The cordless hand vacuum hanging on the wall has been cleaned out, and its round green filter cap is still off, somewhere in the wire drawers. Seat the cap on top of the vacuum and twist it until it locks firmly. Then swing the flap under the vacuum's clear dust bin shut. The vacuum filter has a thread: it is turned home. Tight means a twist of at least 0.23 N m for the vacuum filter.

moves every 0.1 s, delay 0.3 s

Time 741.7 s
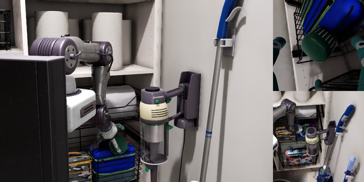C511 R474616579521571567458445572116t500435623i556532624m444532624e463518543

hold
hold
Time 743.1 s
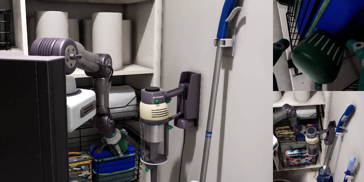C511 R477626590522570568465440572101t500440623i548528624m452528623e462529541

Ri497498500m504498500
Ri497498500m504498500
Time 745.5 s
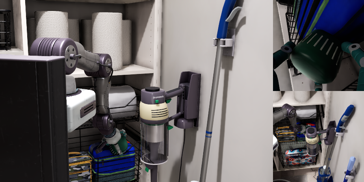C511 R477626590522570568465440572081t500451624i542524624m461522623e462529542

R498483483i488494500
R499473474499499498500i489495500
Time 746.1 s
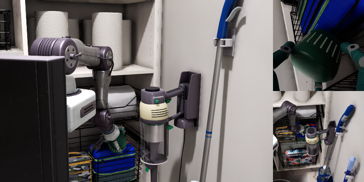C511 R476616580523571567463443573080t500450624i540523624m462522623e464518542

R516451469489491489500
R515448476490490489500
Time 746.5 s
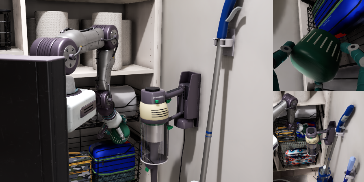C511 R481598567526577559449459576080t500450624i540523623m462522623e469498538

R514443488492489489500m510493499
R514443489492488490500
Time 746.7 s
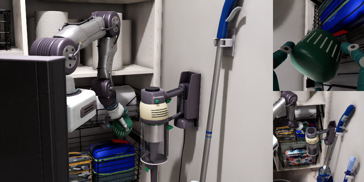C511 R483588563527578556441468574080t500450624i540523623m462522623e470486534

R514443489492488490500m510493499
R514443489492488490500m510493499
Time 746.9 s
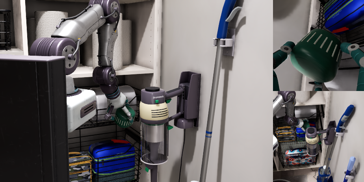C511 R485579561528579555435474571080t500450624i540523623m462522623e469480531

R514443488492488490500m509493499
R515444487492488490500m509493499
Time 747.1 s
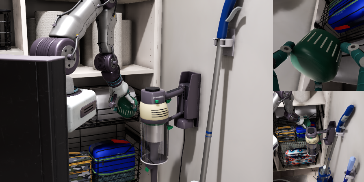C511 R488565559529580552426485566080t500451624i540523623m462522623e466463519

R517447483492489490500m509492499
R521454476491490490500m509492499
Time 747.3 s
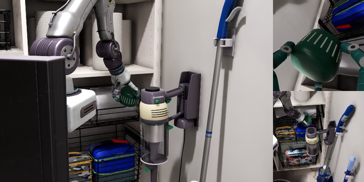C511 R491554556531581550420494560080t500451624i540523623m462522623e462454509

R526462468491492489500m509492499
R529475460492495490500m509492499
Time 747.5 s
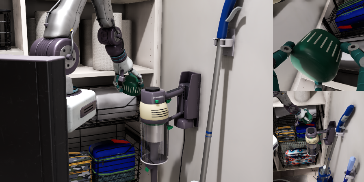C511 R494543553532582548415502553080t500451624i540523623m462522623e458448500

R529486456492498490500i492494500m509492499
R525494456493499492500i492494500m509492499
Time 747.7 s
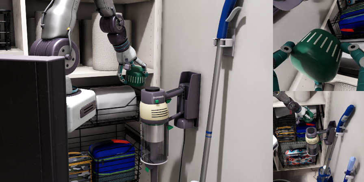C511 R497536549534582546413509548080t500451624i540523623m462522623e456446495

R521498462493500493500i492494500m509492499
R515505473495500495500i492494500m509491499
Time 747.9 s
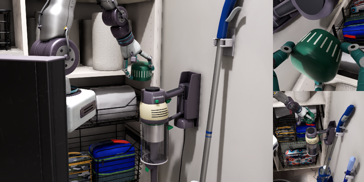C511 R503531539540582541413520544080t500451624i540523623m462522623e453443486

R509510483i492494500m509491499
R505508492499501499500i492494500m509491499
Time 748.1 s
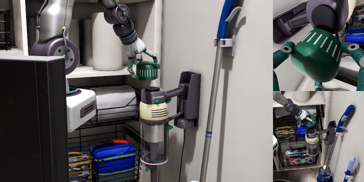C511 R507531531543582538414526543080t500451624i540523624m462522623e453443483

Ri492494500m509491499
Ri492494500m509491499
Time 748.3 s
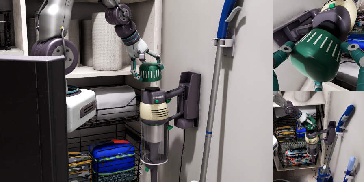C511 R509532528545581536414529542080t500451624i540523624m462522623e453443483

Ri492494500m509491499
Ri492494499m509491498
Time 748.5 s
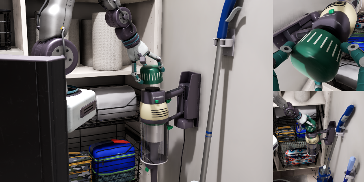C511 R509533527546581536414529543080t500451624i540523624m462522623e454443484

Ri492494499m509491498
R501501500i492494499m508491499
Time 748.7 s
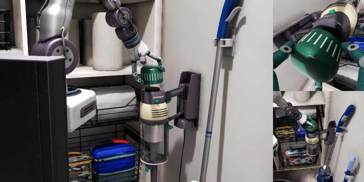C511 R509533527546581536415529543080t500451624i540523624m462522623e454443484

Ri492494499m508491499
Ri492494499m508491499
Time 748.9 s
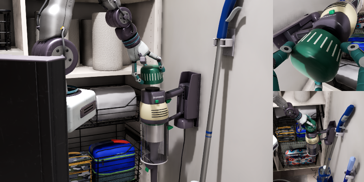C511 R509533527546581536415529543080t500451624i540523624m462522623e454443484

Ri493494499m508491499
Ri493494500m508491499
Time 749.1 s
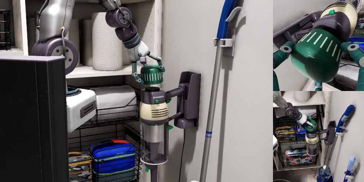C511 R509533527546581536415529543080t500451624i540523623m462522623e454443484

Ri493494500m508491499
Ri493494500m508490499
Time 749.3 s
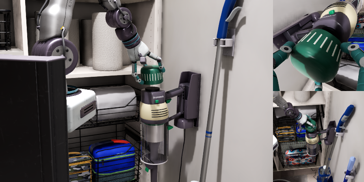C511 R509533527546581536415529543080t500451624i540523623m462522623e454443484

Ri493494500m508490499
Ri493494500m508490499
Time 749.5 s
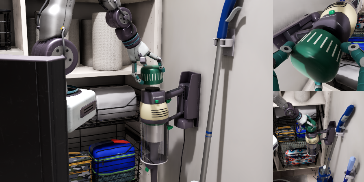C511 R509533527546581536415529543080t500451624i540523623m462522623e454443484

Ri493494500m508490499
Ri493494500m508490499
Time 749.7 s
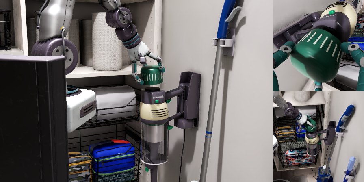C511 R509533527546581536415529543080t500451624i540523623m462522623e454443484

Ri493494499m508490499
Ri493494499m508490499
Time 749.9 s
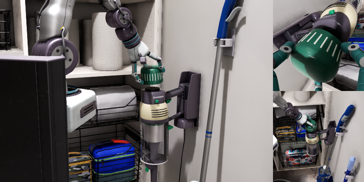C511 R509533527546581536415529543080t500451624i540523623m462522623e454443484

Rt500505500i493494500m508490499
Ri493494500m508490499
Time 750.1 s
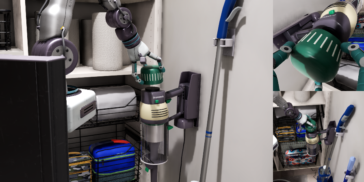C511 R509533527546581536415529543080t500451624i540523623m462522623e454443484

Ri494494500m508490499
Ri493494500m508490499
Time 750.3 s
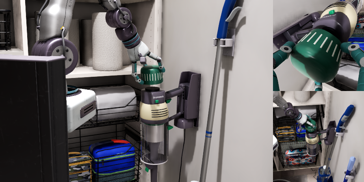C511 R509533527546581536415529543080t500451624i540523623m462522623e454443484

R501502501499500501500i494494500m508490499
R502507501498501503500i494494500m508490499
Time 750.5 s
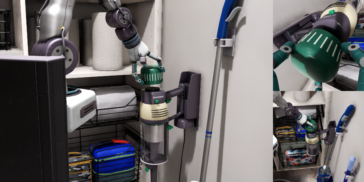C511 R509533527546581536415529543080t500451624i540523623m462522623e454443484

R503511501497502505500t500506500i494494500m508490499
R503513501497502505500i494494500m508490499
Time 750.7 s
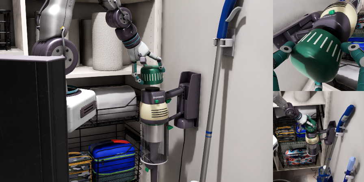C511 R509534527545582535414529543080t500451624i540523623m462522623e455443484

R503514501i494494500m508490499
R501512500499501502500i494494500m508490499
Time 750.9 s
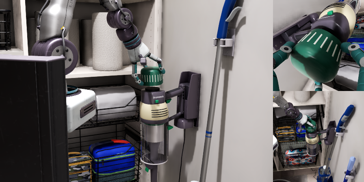C511 R510535527544583534414528543080t500451624i540523623m462522623e456443485

R500509500i494494500m508490499
R500507500i495494500m509489499
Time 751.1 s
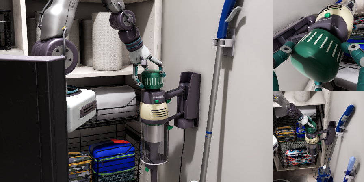C511 R510538527541585532414526543080t500451624i540523623m462522623e458444486

R501506500i496495500m510488499
Ri496495501m511488499
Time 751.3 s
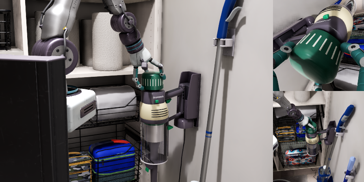C511 R510540527541586531414525544080t500451624i539523623m461523623e460445488

Ri496495501m510488499
Ri496495501m510488499
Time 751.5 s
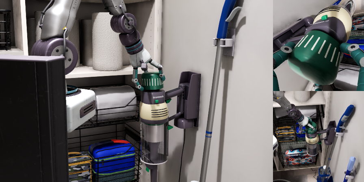C511 R510540527540586531414525544079t500452623i539523623m460523623e460445488

Rt499504501i495495501m511488499
Rt499504501i495495501m511488499
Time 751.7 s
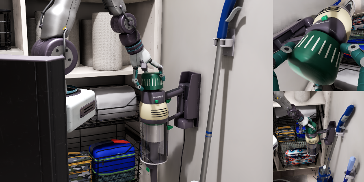C511 R510540527540586531414525544080t500452623i539523623m460523623e460445488

Rt499504501i495496501m510488499
Rt499505500i495496500m510488499
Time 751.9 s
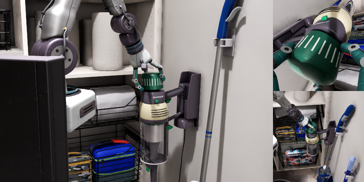C511 R510540527540586531414525544080t500452624i540523623m460523623e461445488

Rt499505500i495496500m511488499
Rt499505500i495496500m510488499
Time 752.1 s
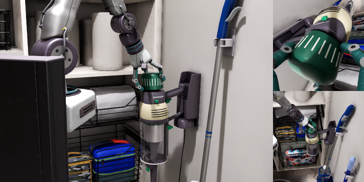C511 R510540527540586531414525544080t500451624i540523623m460523623e461445488

Rt499504500i495496500m511488499
Rt499504500i495496500m510488499
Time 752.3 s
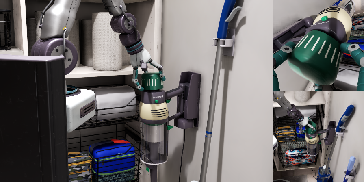C511 R510541527540586531414525544080t500452624i540523623m461523623e461445488

Rt499504500i495496500m510488499
Ri495496501m510488499
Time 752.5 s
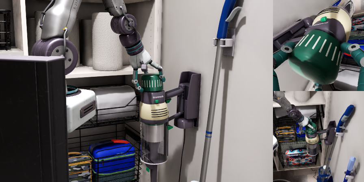C511 R510541527540586531414525544080t500452624i540523623m461522623e461446489

R502500500t500503501i497498501m506494500
R502498500t500501500i499500500m500499500
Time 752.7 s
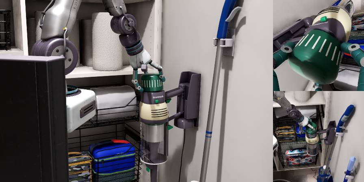C511 R510541527540586531414524544080t500451624i540523623m461522623e461445489

R502497501t500498500i501501500m498501500
Rt500496500i503502500m497502500
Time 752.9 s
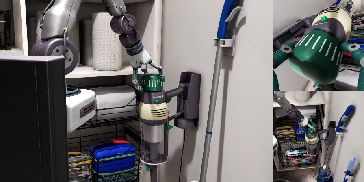C511 R510541527540586531414525544080t500451624i540523623m461522623e461445489

Rt500490500i508505500m490506500
Rt500488499i512507499m488507500
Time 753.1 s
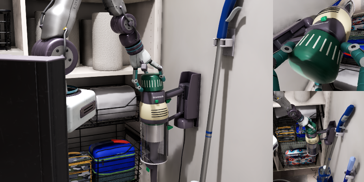C511 R510540527540586531414525544082t500451624i541524623m460523623e460445488

R501500500499500501500t500493499i509505500m491505500
R502500500496500505500i504502500
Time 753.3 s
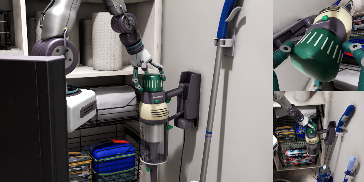C511 R510540527540586531414525544089t500447624i544526623m457525623e460445488

R503499501492500509500t500501500
R504499502490500513500i499499500
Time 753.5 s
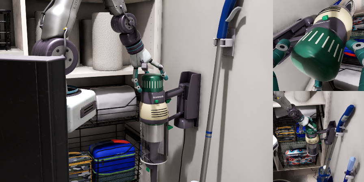C511 R510540527540586531413525544106t500440623i552530623m449529623e460445488

R504499502489500514500
R504499502489500515500
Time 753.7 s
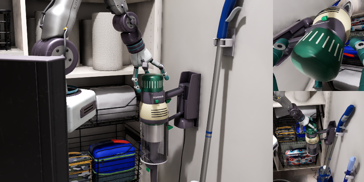C511 R511540527535590527412521543107t500440623i553530623m449530623e461446489

R504498502489500514500
R504498501490501513500
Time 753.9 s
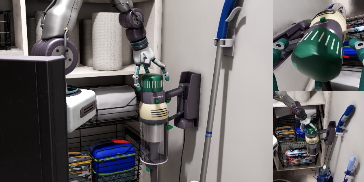C511 R511540527526594520410516541106t500440623i552530623m449530623e463447490

R503499501491501511500
R503500501493500510500
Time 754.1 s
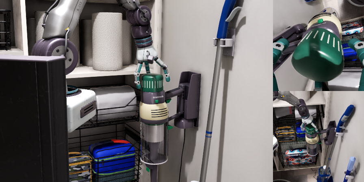C511 R511539528519597514409512540106t500440623i552530623m449530623e465447491

R502500501495500507500
R501500500497500504500
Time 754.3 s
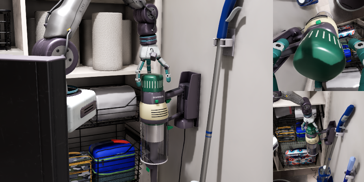C511 R512539528510599508409506540106t500441623i552530623m449530623e468449494

hold
hold
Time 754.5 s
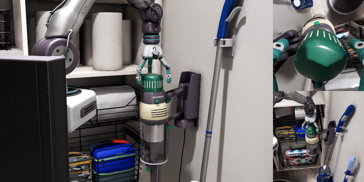C511 R512539528504600503408502540106t500441623i552530623m449530623e471452496

hold
hold
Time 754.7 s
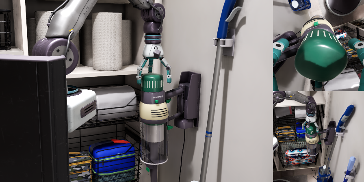C511 R512539528501600501408501540106t500441623i552530623m449530623e472453497

hold
hold
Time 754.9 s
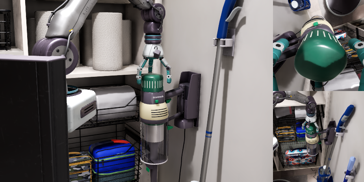C511 R512539528502600501408501540106t500441623i552530623m449530623e472453497

hold
hold
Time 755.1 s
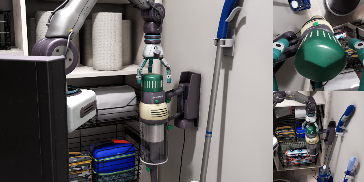C511 R512539528502600501408501540106t500441623i552530623m449530623e472453497

hold
hold
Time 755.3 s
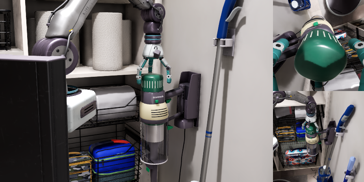C511 R512539528502600501408501540106t500441623i552530623m449530623e472453497

hold
hold
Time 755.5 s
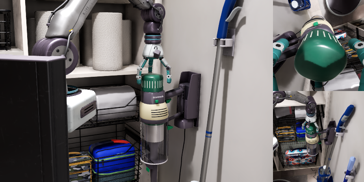C511 R512539528502600501408501540106t500441623i552530623m449530623e472453497

hold
hold
